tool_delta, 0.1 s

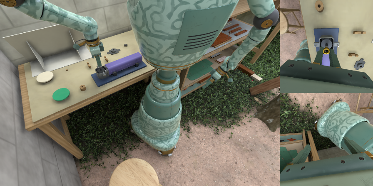R 482 764 714, -46 89 -5, -55 -32 -77, 110. L -242 512 653, 0 100 0, -31 0 95, 21. Base. Camera 1408, -1 77 64, 100 1 0

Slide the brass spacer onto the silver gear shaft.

R500500500 L501501501500500500494 B500500500
